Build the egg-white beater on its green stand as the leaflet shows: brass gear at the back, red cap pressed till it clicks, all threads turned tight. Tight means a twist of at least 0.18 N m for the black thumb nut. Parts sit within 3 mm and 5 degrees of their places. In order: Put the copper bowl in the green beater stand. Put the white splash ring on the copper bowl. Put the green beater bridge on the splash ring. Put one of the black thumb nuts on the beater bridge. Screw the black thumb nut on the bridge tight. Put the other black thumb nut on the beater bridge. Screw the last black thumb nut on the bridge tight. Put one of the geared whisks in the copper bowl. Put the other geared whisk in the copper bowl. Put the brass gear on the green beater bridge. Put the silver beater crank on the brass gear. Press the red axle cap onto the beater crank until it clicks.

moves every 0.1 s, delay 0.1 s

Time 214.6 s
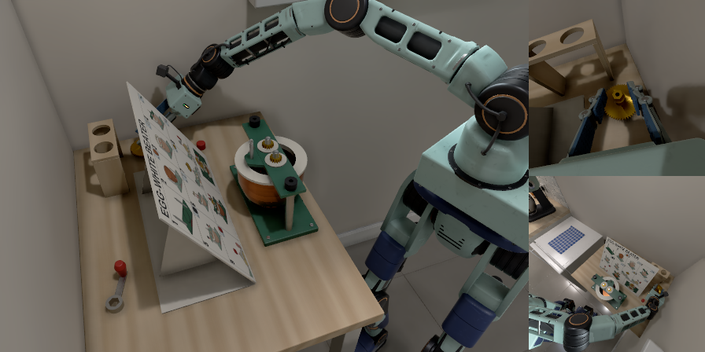C544 R417674481426564479471499596044e543589472

R500506500
R500503500
hold
hold
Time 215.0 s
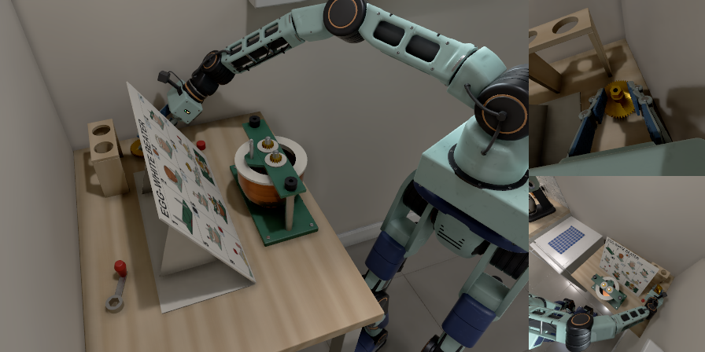C544 R417676481426564479472499596044e542591472

R500500500500500500460
R500500500500500500460
R500500500500500500460
R500500500500500500463
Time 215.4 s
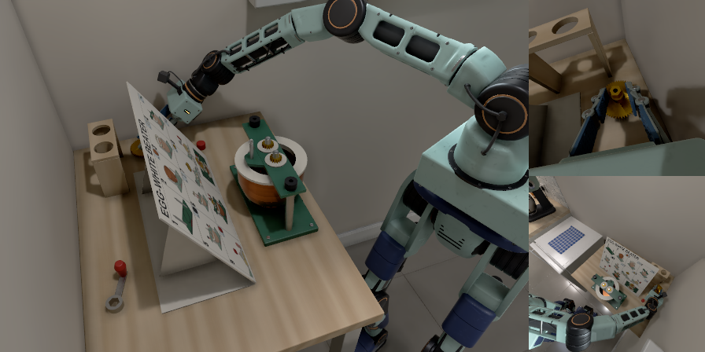C544 R417676481426564479472499596024e542591472

hold
hold
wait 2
R500493500
R502485500500501500500
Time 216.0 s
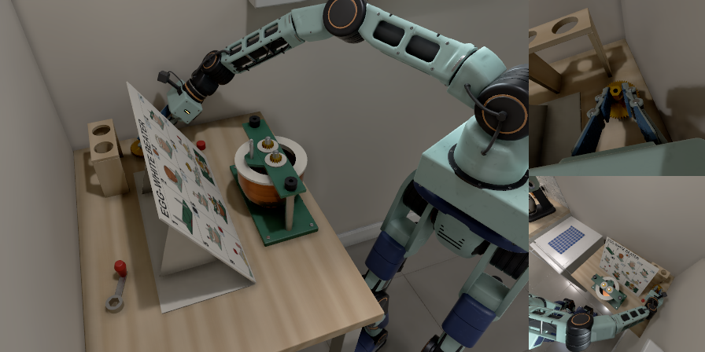C544 R417676481426564479472499596023e542590472

R511476504500505500500
R523470507500509500500
R534466510499515500500
R541465511499520500500
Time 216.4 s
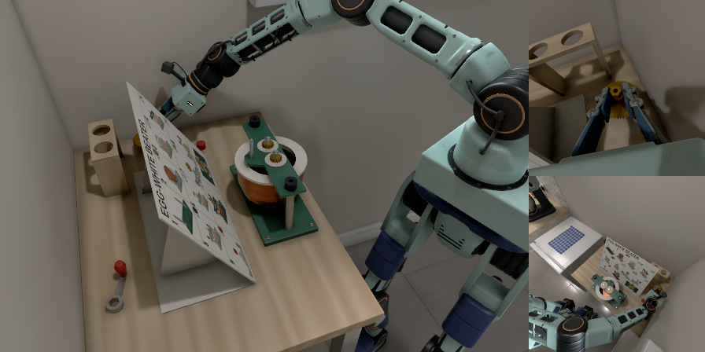C544 R424666483424564487482499598023e552573475

R543465508500521500500
R542464504500521499500e538457501
R540464497499521499500e536465500
R541465490499521499500e531464492
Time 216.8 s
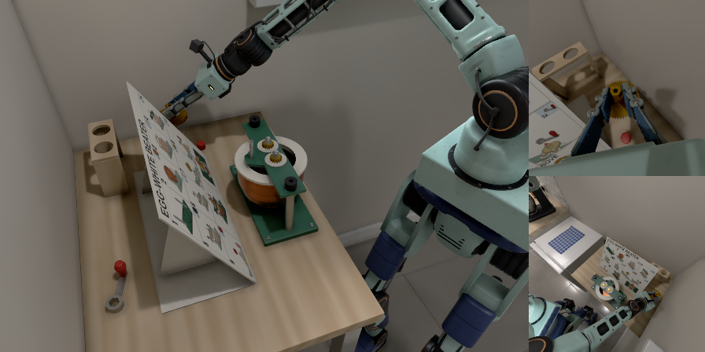C544 R442651486424564512515499599023e569554477

R537466481500519500500e522464483
R535468473500518500500e514463475
R533472467499517500500e508465469
R531476463499516500500e503469466
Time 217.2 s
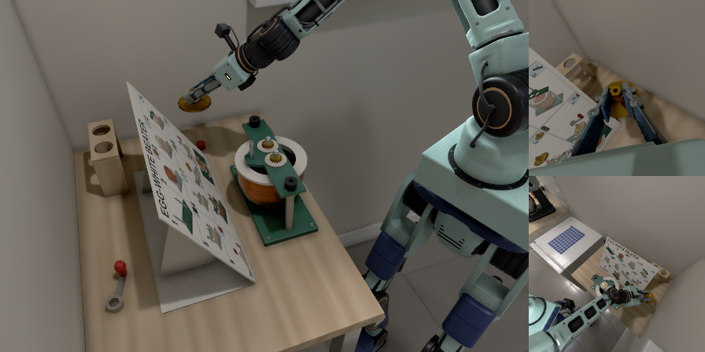C544 R458637477430563533542499591023e577539467

R530478459500516500500e500473463
R529480457500516500500e497476463
R529482456500516500500e495480464
R529483456500516500500e493484465
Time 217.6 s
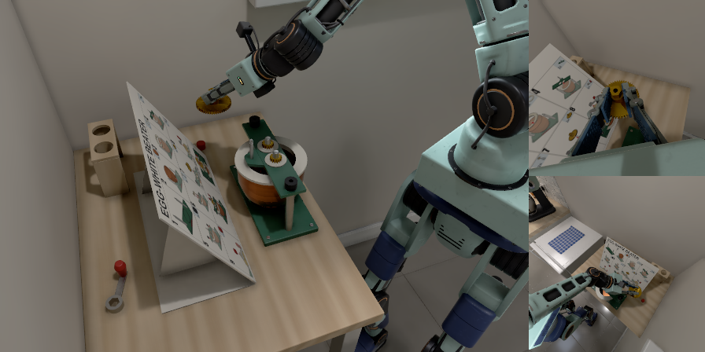C544 R472628459440563548562499578023e576528452

R530485455499517500500e490489467
R530487455499518500500e486493470
R528493456500516500500e481499475
R523499459500513500500e477504480
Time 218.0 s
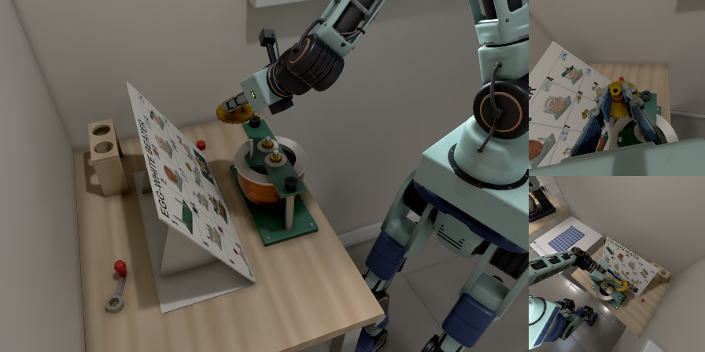C544 R485623440454564562580500560023e571524439

R514504468499508500500
R506506479499504500500
R501505491
R499502496
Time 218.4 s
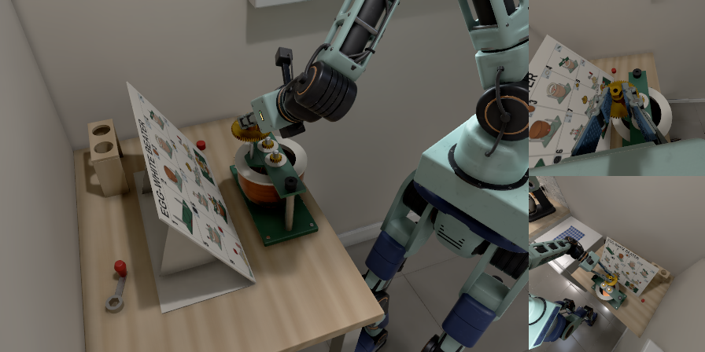C544 R491624429460564566586500552023e564527436

hold
hold
hold
hold
R500501499500501501500
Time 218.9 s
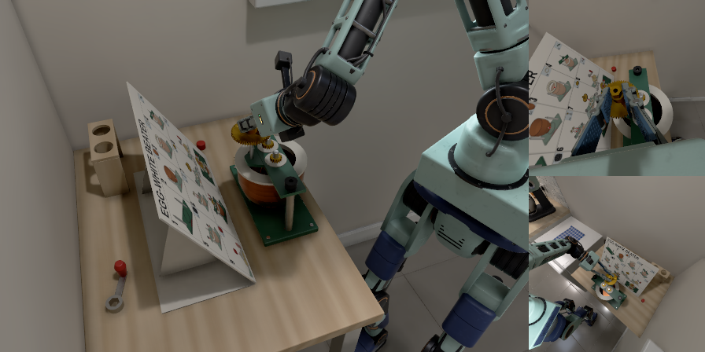C544 R491625428460564566585500552023e564527436

R500503499500502501500
R500505499500502500500
R500506500500502500500
R501506500500502500500
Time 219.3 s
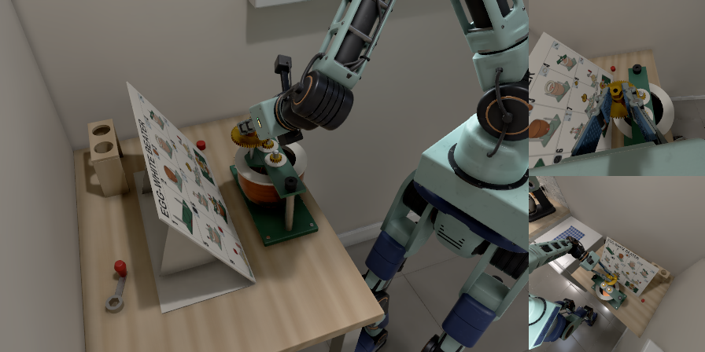C544 R491627428462564567587501549023e561529436

R500505500
R500504500
R501504500
hold
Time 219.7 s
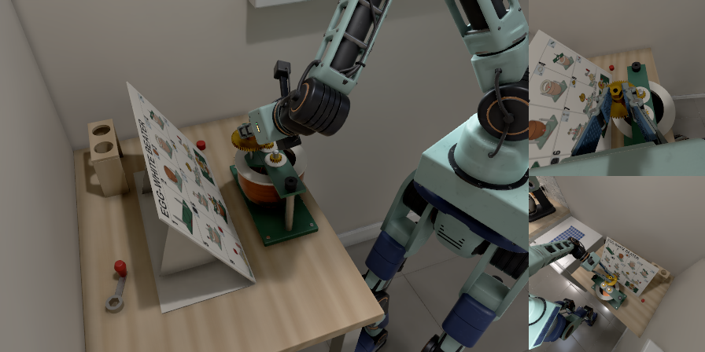C544 R491629428462564567587501548023e559530436

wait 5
R500499500
hold
hold
R500507500
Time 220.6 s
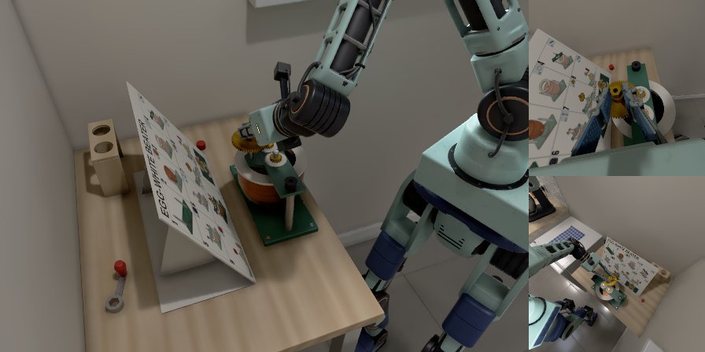C544 R491629428462564567587501549023e559530436

R500515500
R500523500
R500525500
R500519501
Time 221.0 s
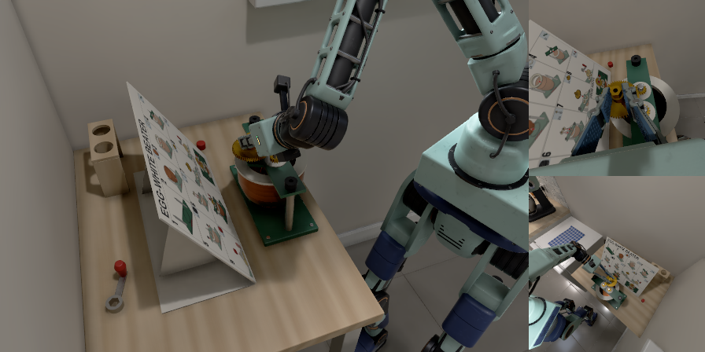C544 R491638428462564567587500548023e552536437

R500508500
R500502500
hold
hold
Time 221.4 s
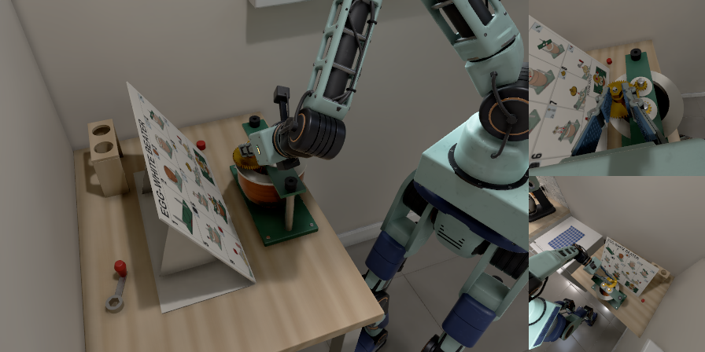C544 R491641428463564567587500548023e551537437

R500500501500500500513
hold
hold
hold
hold
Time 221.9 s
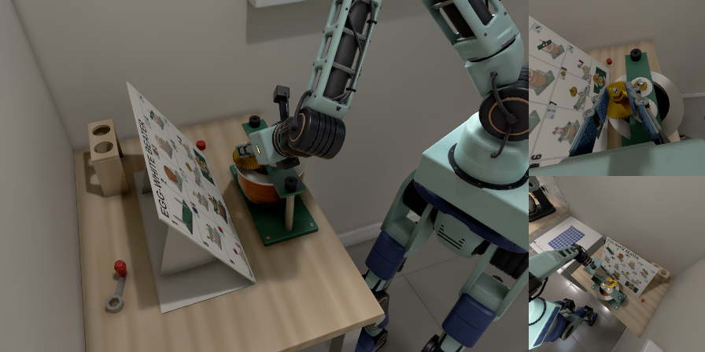C544 R491641428462564567587501548036e551537437

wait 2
R500493500
R500484500
R500475499
R499470497
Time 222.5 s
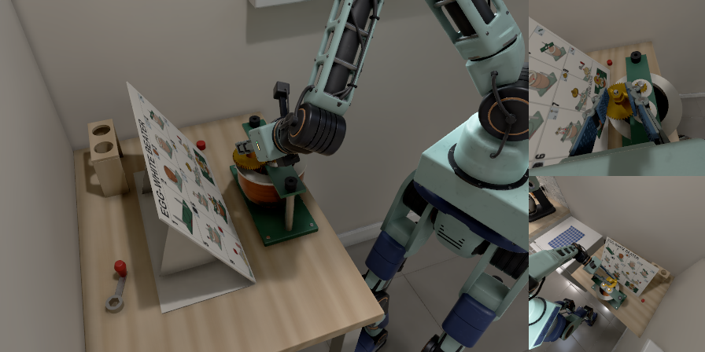C544 R491636428462564567587501549036e555533437

R492472490500498500500
R484477481500495500504e505493490
R475480471500492500500e497499488
R469478463500489500505
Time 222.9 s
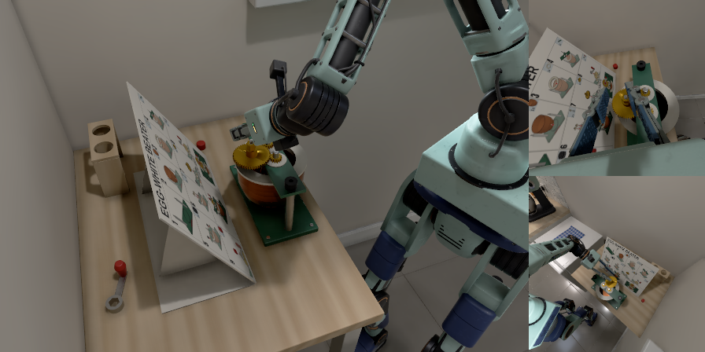C544 R486625422459564565585501553039e558530433

R468478461500489500500
R468477461500489501500
R467478461500489501500
R466479461500489501503
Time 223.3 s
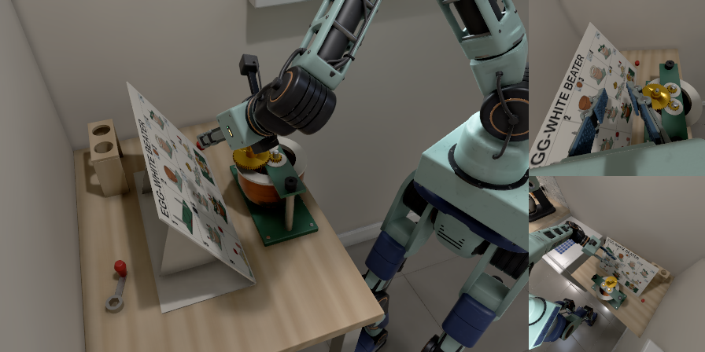C544 R472615405449564557575500566041e553533429

R466481460500490501500
R467484459500490501500
R466489457500490501500
R466495457500489501503
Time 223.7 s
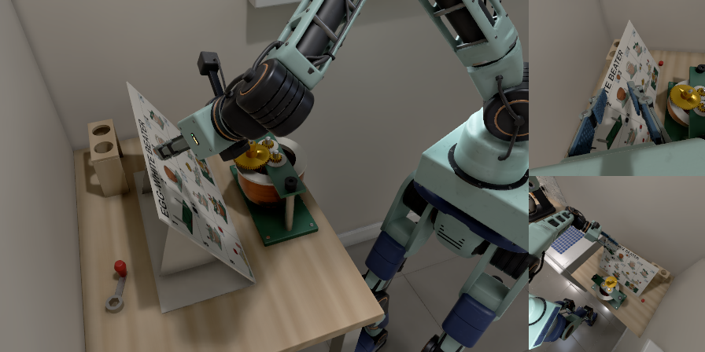C544 R458607388442564550565500576044e545538421

R466503456500489501500
R468509456500489501500
R470518457500489501500
R472526460500489501500
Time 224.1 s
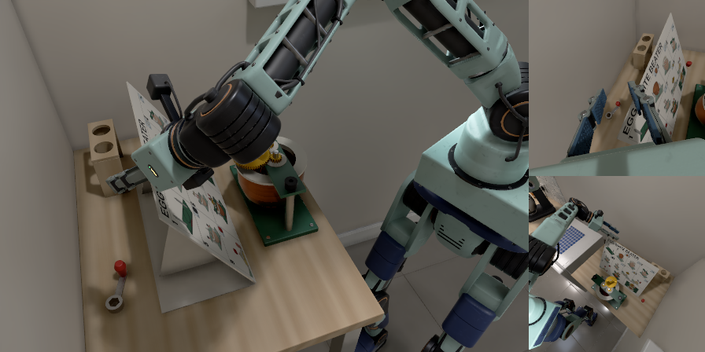C544 R443609369435564541553500585047e536548411

R475535464499489501500
R480541470499490501500
R485548477499490501500
R488552483500490501500
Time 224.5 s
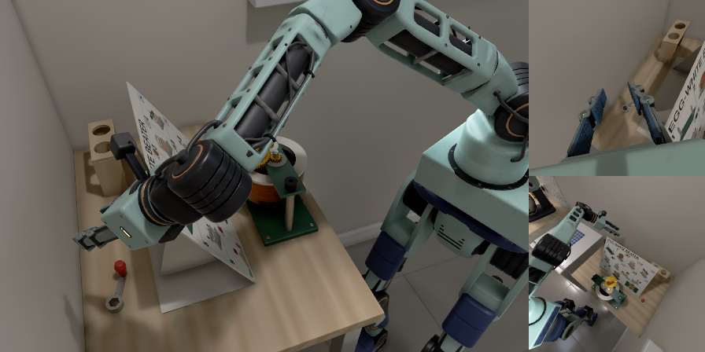C544 R433624355430564531541500591047e528560404

R491555491500491501500
R493556497499492501500
R494556505499494501500
R494554512499495500500
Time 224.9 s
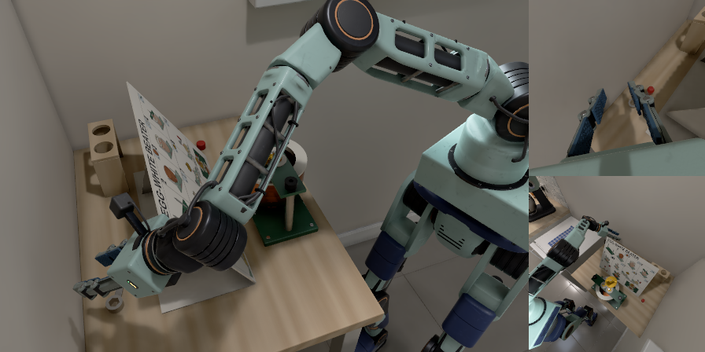C544 R429647351426563523529500596047e523571405

R494550517
R494543520499498500500
R495531518
R497518513
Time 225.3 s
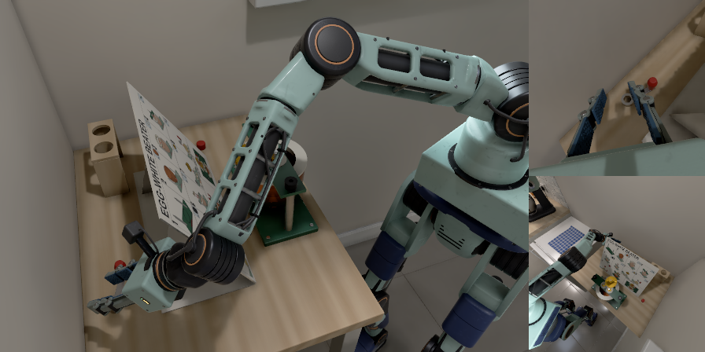C544 R426668359425563519526501597047e520580409

R499508506
hold
hold
hold
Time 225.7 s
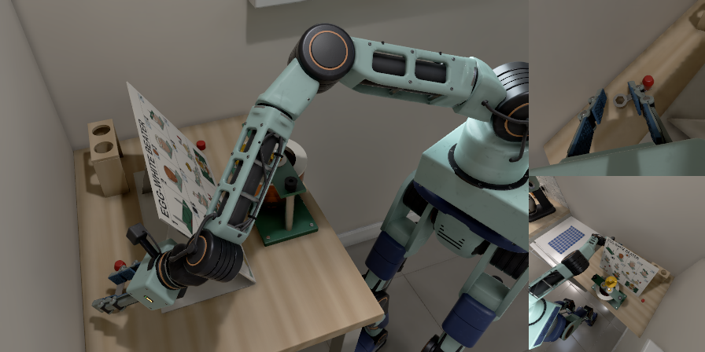C544 R426671361425563519525501597047e520581410

R500508500
R500516499
R500519499
R500514499
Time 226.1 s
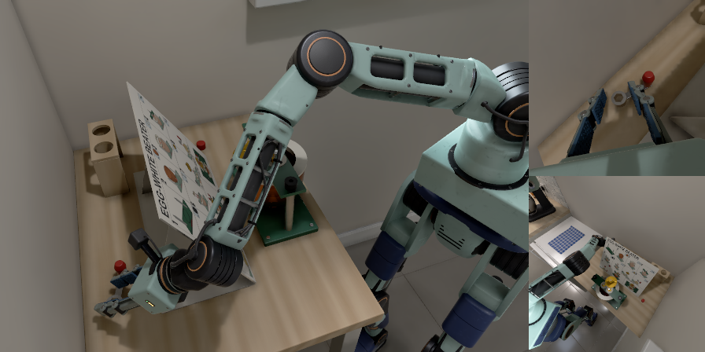C544 R426676361425564519525501597047e519585409

R501508500
hold
hold
R500499500501500500460
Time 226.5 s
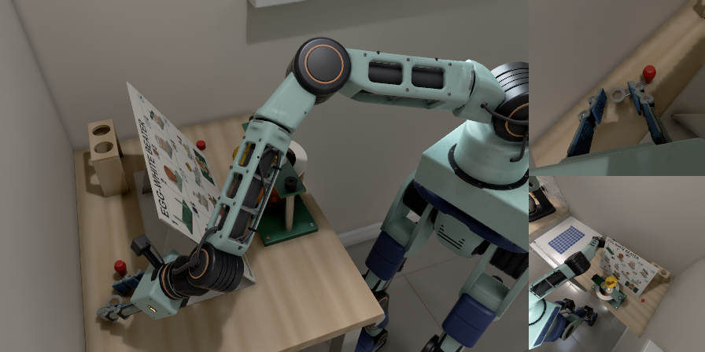C544 R426678361425563519525501597047e519586409

R499500500501500500460
R499500500500500500460
R500500500500500500461
hold
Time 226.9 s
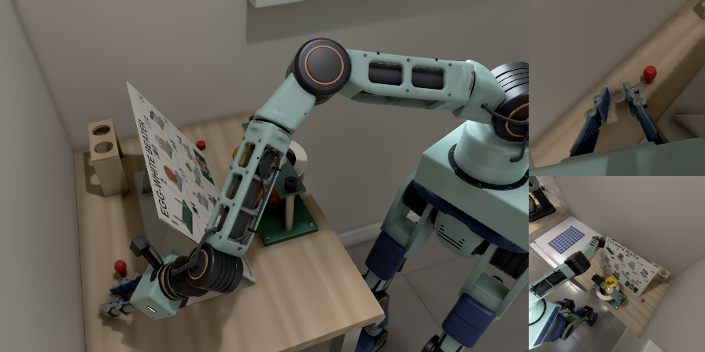C544 R426678361425563520525500597030e519586408

hold
hold
hold
R500499500500505500500
R500498500500509500500
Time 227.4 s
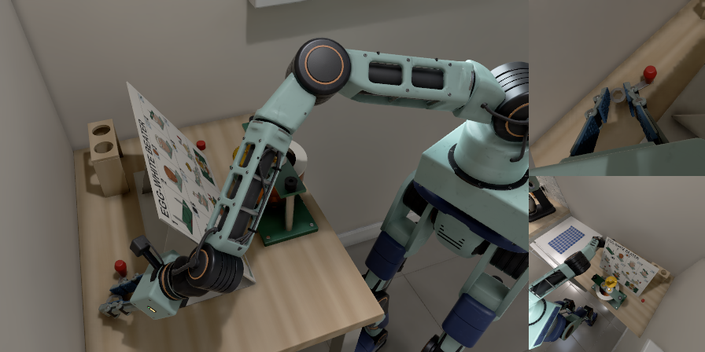C544 R426678361426563522528500596030e519587407

R500499498500513500500
R499500498500515500500
R500501499500513500500
R500501500500509500510
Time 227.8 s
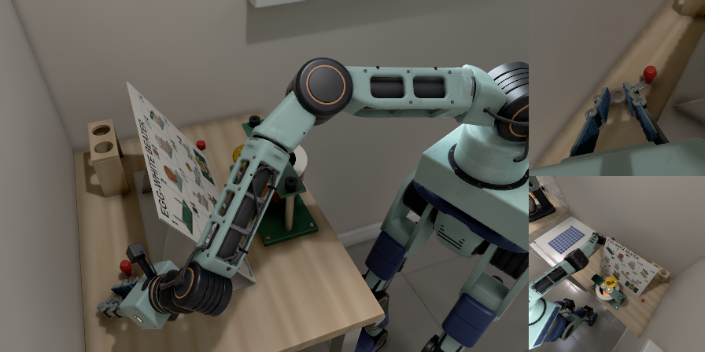C544 R425678360432564535546501589030e519592398

R500501501500504500509
R500500500
hold
R500500500500499501500
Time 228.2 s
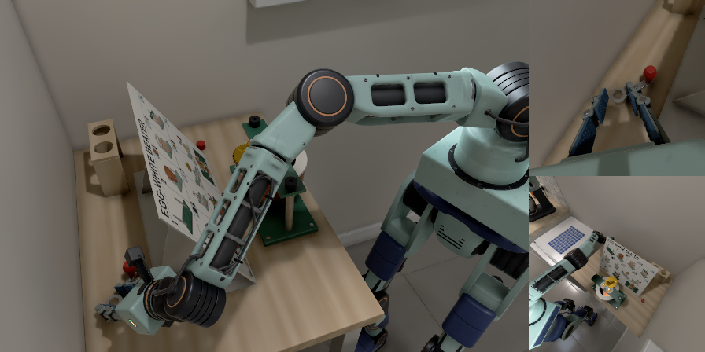C544 R426678361433564538549501587039e519593397

R500500500500494501500
R500500501500488500500
R500499501500485500500
R501500501500485500500
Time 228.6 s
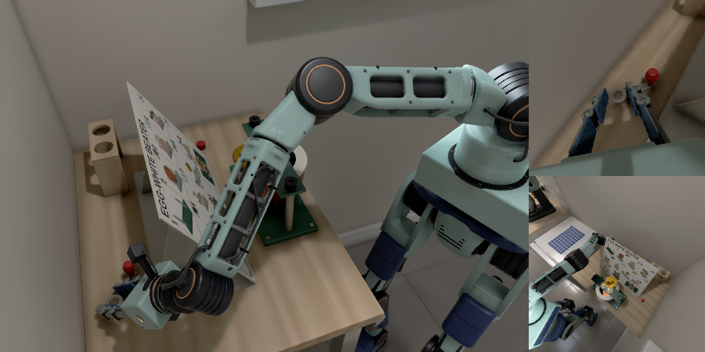C544 R425678361428563528536501593039e519589403

R501500500500489499500
R500501501500494499500
hold
R500500500
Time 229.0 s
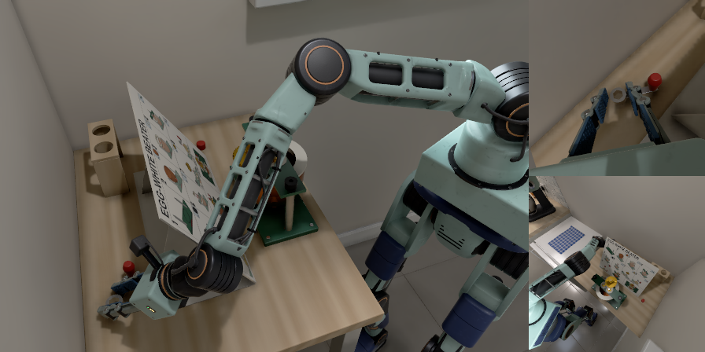C544 R426678361425564520526500597039e519586408

R500500500500500500461
hold
R500500500
hold
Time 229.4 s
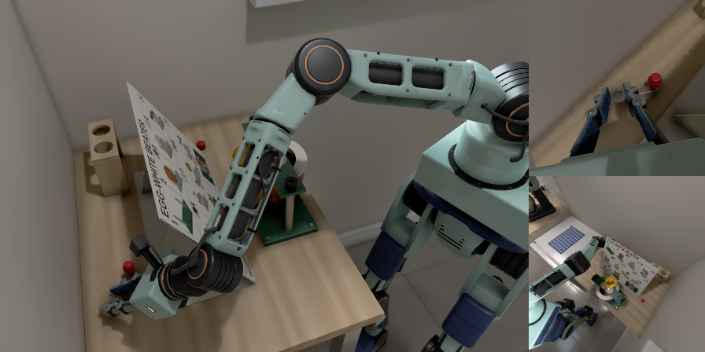C544 R426678361425564520526500597027e519586408

hold
hold
R500493500e502492500
R500485498
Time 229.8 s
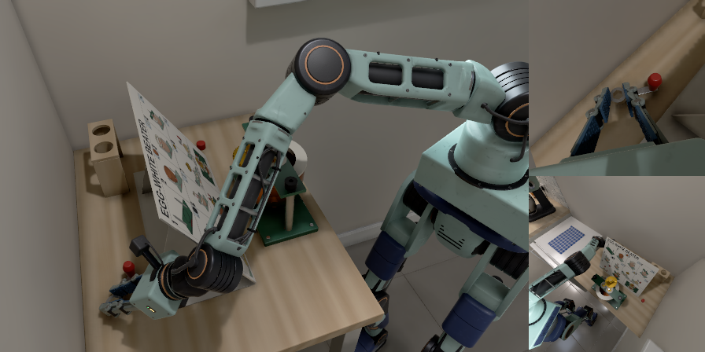C544 R426677361425564520526500597027e519585408

R502475490
R504468482
R506460476
R507455476
